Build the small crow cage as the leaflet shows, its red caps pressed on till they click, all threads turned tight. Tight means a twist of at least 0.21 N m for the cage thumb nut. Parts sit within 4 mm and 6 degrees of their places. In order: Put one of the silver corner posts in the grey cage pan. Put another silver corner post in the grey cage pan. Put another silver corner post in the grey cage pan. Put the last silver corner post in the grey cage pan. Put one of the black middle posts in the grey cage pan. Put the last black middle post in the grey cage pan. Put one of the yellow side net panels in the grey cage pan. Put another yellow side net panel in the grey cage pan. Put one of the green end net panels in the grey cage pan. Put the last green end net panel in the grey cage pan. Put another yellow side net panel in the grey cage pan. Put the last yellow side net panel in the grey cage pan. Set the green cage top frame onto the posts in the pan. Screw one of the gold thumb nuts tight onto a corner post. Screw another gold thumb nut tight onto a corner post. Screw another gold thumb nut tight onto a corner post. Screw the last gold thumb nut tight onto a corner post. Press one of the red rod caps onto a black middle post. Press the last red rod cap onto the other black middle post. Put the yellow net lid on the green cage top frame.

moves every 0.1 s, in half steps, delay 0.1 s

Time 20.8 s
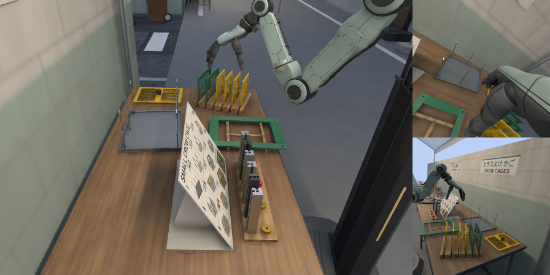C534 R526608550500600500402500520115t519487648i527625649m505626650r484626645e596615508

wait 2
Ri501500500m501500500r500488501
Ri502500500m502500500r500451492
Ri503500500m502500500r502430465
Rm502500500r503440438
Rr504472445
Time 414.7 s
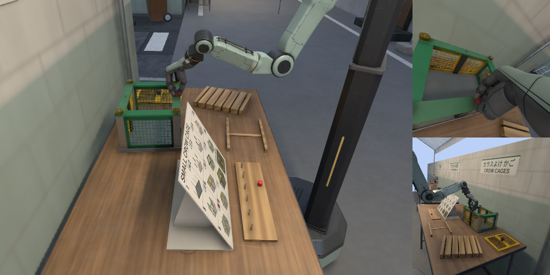C534 R474637543501600500417501555005t518542648i533565650m509567649r486551568e582604549

R496492500t500499500i500499500m500499500
Ri500501500m500501500
hold
Rt500501499i500501499m500501499
R501496498t501501499i500501499m500501499
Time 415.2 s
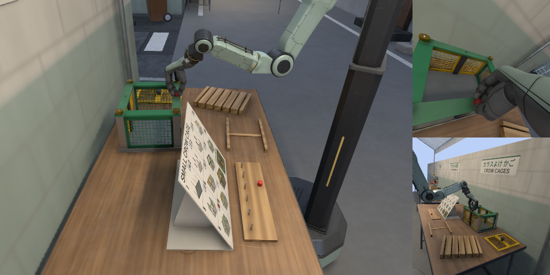C534 R474636543501600499417501555010t518539648i534566650m509568650r486551568e581604549

R503492499t501497500i500505500m500505500r500500501
R507486495t501492500i499512500m500511500r500498505
R519472483500496500500t501492501i499512501r500499506
R532460467500492500500i498508500r500499506
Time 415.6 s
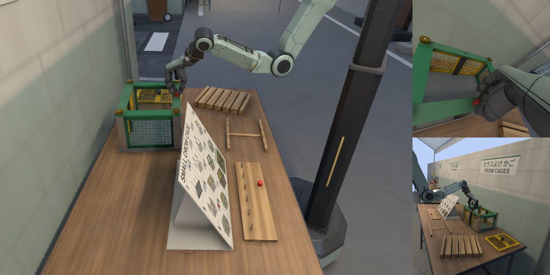C534 R475634542500600499417501555018t519536648i533572650m509574649r487551569e581604549

R550458442500490500500t500500501r500499506
R566460423500488500500r500499505
R575466414501486498500r500499504
R579470410501484498500
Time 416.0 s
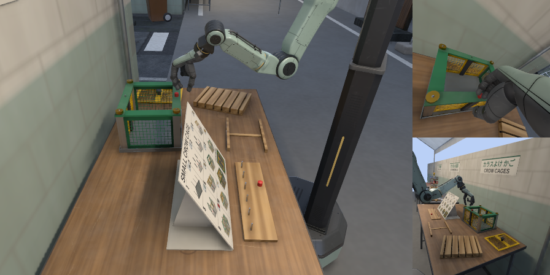C534 R485625531499600499413500549029t519532649i531580650m509580649r487549577e587605546

R580470408501484498500
R581470406499484497500
R581470406499484497500
R578476407499484497500
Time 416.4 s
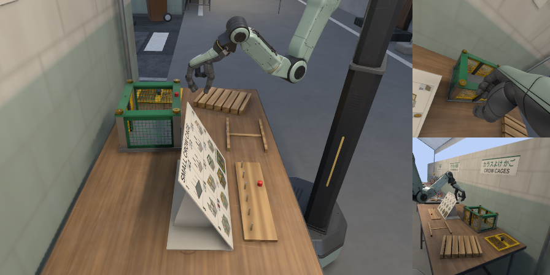C534 R502618510499600500408499539028t519533649i531580650m509580649r487548579e594607541

R577492410499484497500
R572510415498484499500
R567540421498486499500
R564564427499488497500
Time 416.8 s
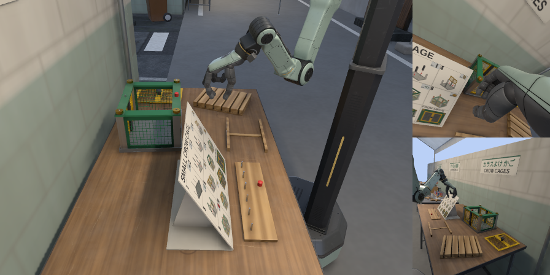C534 R519616491499600500404499527028t519533649i531580650m509580649r487548579e600608536

R561580429499488497500
R559586429498486499500
R560590431498488499500
R560588431498488499500
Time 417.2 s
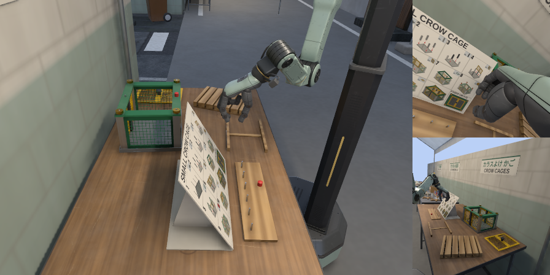C534 R533632475500600500402499518028t519533649i531580650m509580649r487548579e609610538

R560588431498488499500
R559590433498488499500
R556588434498488499500
R552582439498488499500
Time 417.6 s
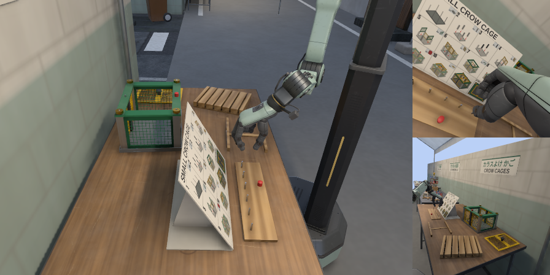C534 R546651460500600500400500509028t519533649i531580650m509580649r487548579e613610538

R541570451498492499500
R529558467498494499500
R515538483
R505520494
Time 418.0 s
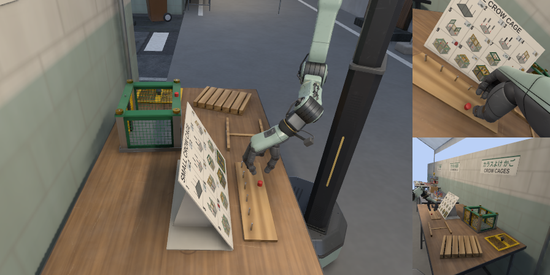C534 R555667449500600501400500502028t519533649i531580650m509580649r487548579e615610534

R501508498
hold
hold
hold
hold
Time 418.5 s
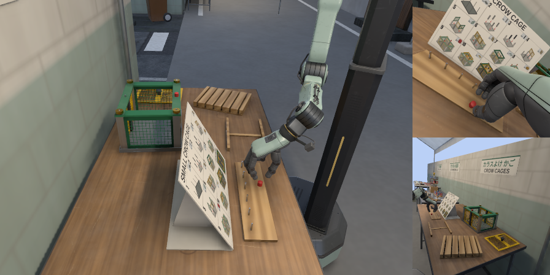C534 R556670448500600500400500502028t519533649i531580650m509580649r487548579e615610533

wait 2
R500506500
R498514499
R498524499
R500530500
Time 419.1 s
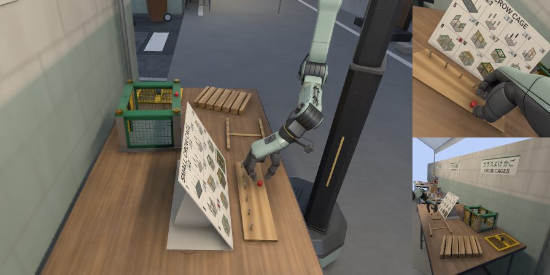C534 R556672448500600500400500502028t519533649i531580650m509580649r487548579e614609533

R500526500
R500518500
hold
hold
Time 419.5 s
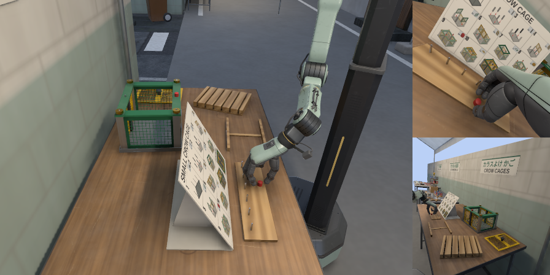C534 R556677448500600500400500502028t519533649i531580650m509580649r487548579e614609533

hold
hold
Rt500504500i499497500m499497501
Rt500506500i499495500m499496501
Rt500506500m500495500
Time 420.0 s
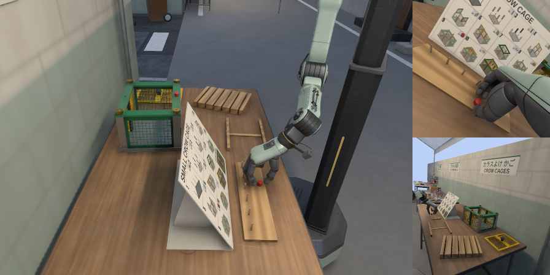C534 R556677448500600500400500502025t519535649i531578650m508578650r487548579e614609533

Rt500505500i500495500m500494500
Rt500505500i500495500m500494500
Rt500505500i500495500m500495500
Rt500501500i500499500m500494500
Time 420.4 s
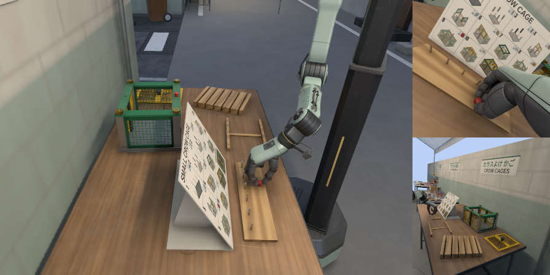C534 R556677448500600500400500502012t519541649i531572650m508571650r487548579e614609533

Rm500494500
Rt501504499i500498499m500499499
Rt501512497i499495499m500498498r500500499
Rt501518495i499492498m500496497r500500496
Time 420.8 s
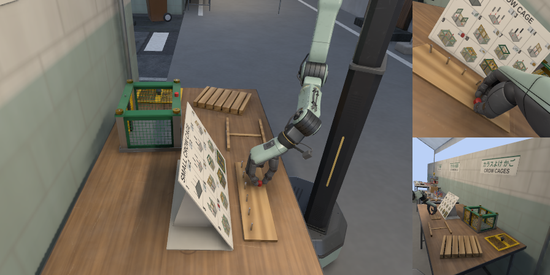C534 R556677448500600500400500502010t519541649i531572650m508568650r487548579e614609533

Rt501516495m499494497
R500494500i499491497m499493497r500500496
R500484500r500500497
R498470504r500500497
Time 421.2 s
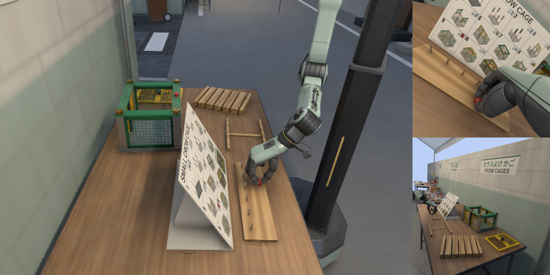C534 R556676448500600500400500502007t519544649i531571650m508568650r487549575e614609533

R494452508r500501497
R481440522
R463438540500502500500t502515495i498490497r500501497
R449444560500504500500t502517494m500493497r500501497
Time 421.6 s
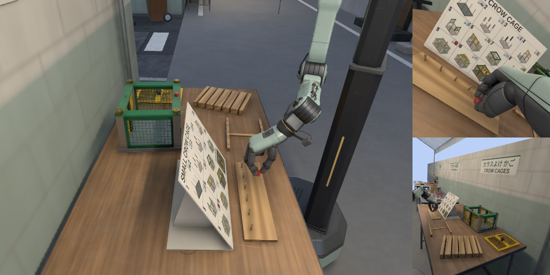C534 R553665452500600500400500502007t519544649i532571650m508568649r487549571e614610535

R435450575500504500500t503519493i497488496r500501497
R427452582502506501500r500501498
R423454585502506501500r500501499
R422454582502504501500
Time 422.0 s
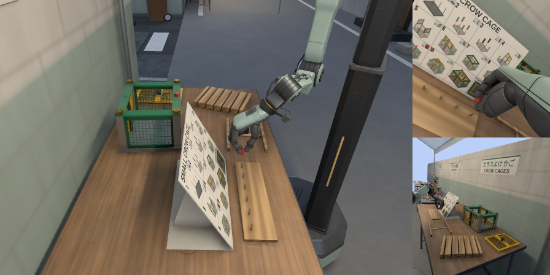C534 R538654468500600499400500506006t519544648i531572650m508567649r487551568e614611542

R419454581502504501500
R418452578501506503500
R417450575501506503500
R414450572502506501500
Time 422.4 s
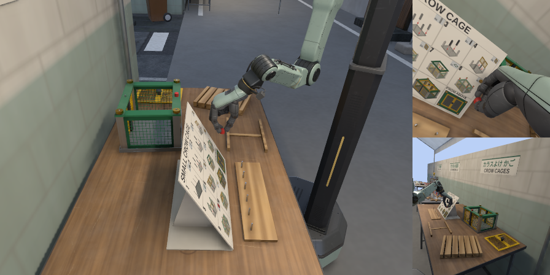C534 R520643486500600499400500509006t519544648i531572650m508567649r487551568e610611546

R411450568502506501500
R409452565502506501500
R406456561
R401460558501504503500
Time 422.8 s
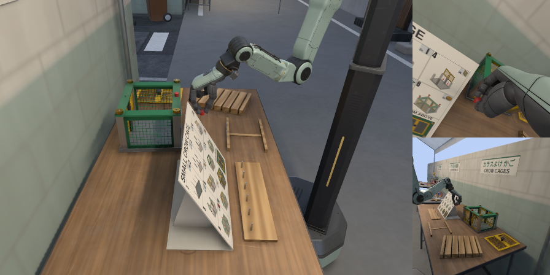C534 R501632501500600500401500513006t519544648i531572650m508567649r487551568e600609544

R397464557501506503500
R394470553500506500500
R393474551500506500500
R391476550501506503500
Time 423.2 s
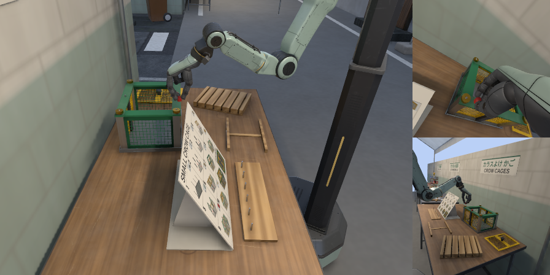C534 R478625513501600500401501517006t519544648i531572650m508567649r487551568e583603542

R391476547
R388476548501504503500t503518494i497487495
R388478548501506503500
R393480546
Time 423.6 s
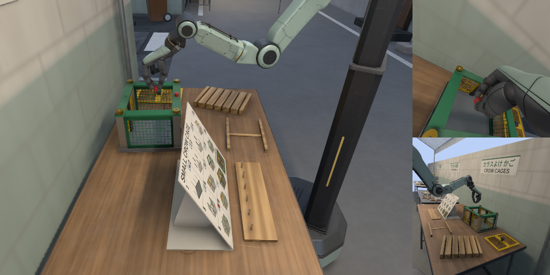C534 R453620524501600500402501520006t519544649i531572650m508567649r487551568e564593543

R399480542499504502500
R407480540498504504500
R417484533500504504500
R429486528501504503500
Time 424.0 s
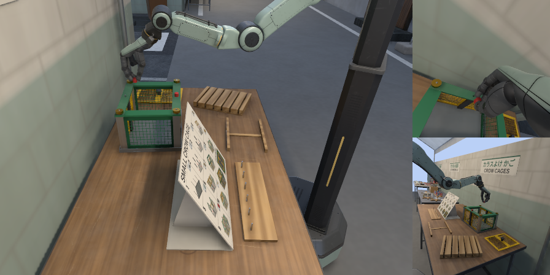C534 R431616534501600500403501523006t519544649i531571650m508567649r487551568e546577546

R443488521
R457492515
R477498507
hold
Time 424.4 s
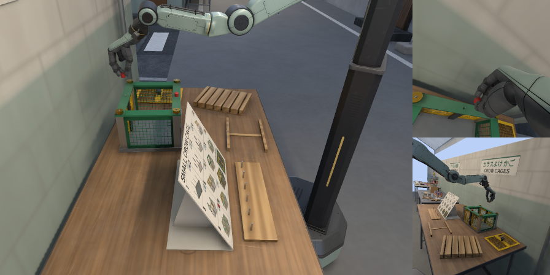C534 R420614539501600500403501524006t519544649i531571650m508567649r487551568e536562548

hold
hold
hold
hold
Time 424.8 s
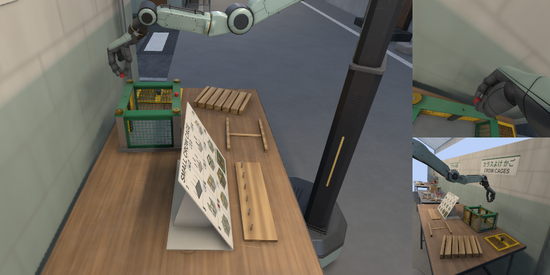C534 R420614539500600500403500524006t519544649i531571650m508567649r487551568e535561548

R499500497
hold
hold
hold
R500502500
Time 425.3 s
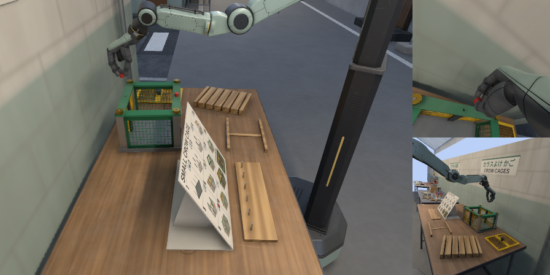C534 R419614539500600500403500524006t519544649i531571650m508567649r487551568e535561547

R500514500e500514500
R500528500e500532500
R500542500t502518494i497486495m500494497e502544501
R500548500e502546501
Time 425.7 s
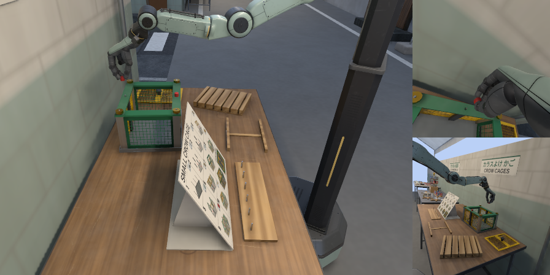C534 R419618539500600500403500524006t519544649i531571650m508567649r487551568e535564547

R500550500e502544501
R500540500e500542500
R500524500e500534500
hold
